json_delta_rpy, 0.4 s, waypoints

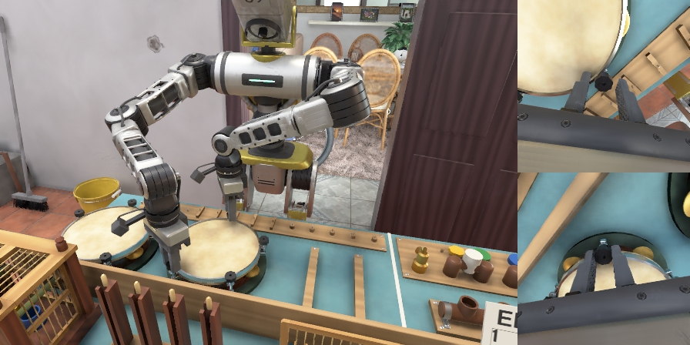R 533 -101 878, 0 0 -100, -54 -84 0, 22. L 322 -34 881, 0 0 -100, -87 -50 0, 36. Base. Camera 998 214 1398, -85 -21 -48, -25 97 0

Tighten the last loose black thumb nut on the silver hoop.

{"right": {"position": {"x": 0.1, "y": 0.1, "z": 0.0}, "rotation": {"roll": 0.0, "pitch": 0.0, "yaw": -50.0}, "grip": 0.00}, "left": {"position": {"x": 1.3, "y": 22.0, "z": 49.7}, "grip": 0.41}, "base": {"forward": -0.1, "left": 0.0, "turn_left": 0.0}}
